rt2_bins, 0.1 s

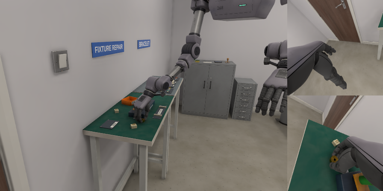R 504 -214 17, 0 0 -100, 100 8 0, 20, tips 15 29 124, 22 64 125, 5 64 125, -12 42 56, -28 40 50. L 381 347 240, 0 0 -100, -100 0 0, 96, tips 15 12 123, 26 -105 124, 5 -106 125, -16 -106 122, -40 -102 103. Base. Camera 1115 560 476, -59 -75 -30, -78 62 1

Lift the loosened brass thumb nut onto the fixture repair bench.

0 128 128 128 128 128 128 239 126 117 132 129 133 130 128 133 130 128 128 128 128 128 128 128 128 128 128 128 128 0 128 128 128 128 128 128 128 128 128 128 128 128 128 128 128 128 128 128
